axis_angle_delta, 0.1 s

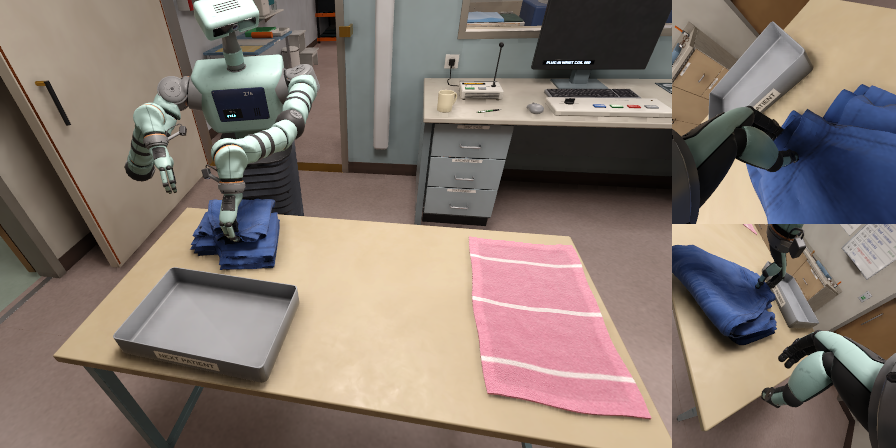R 526 -168 123, 4 1 -100, 97 25 4, 42, tips 13 12 104, 17 67 105, 3 66 105. L 708 31 67, -22 2 -97, -97 13 23, 10, tips 12 -30 104, 18 -52 106, 2 -54 107. Base. Camera 1485 277 653, -80 3 -60, 7 100 -5

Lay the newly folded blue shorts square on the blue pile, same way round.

right position: 0.0 0.0 0.0; gripper: 4.2; thumb: 0.0 0.0 0.0; index: 0.0 0.1 0.0; middle: 0.0 0.0 0.0
left position: 0.3 0.0 0.0; rotation: 0.14 -0.99 -0.01 1.0; gripper: 5.7; thumb: 0.1 2.7 -0.1; index: 0.0 -2.2 -0.2; middle: 0.2 -1.8 -0.2
base: 0.0 0.0 0.0
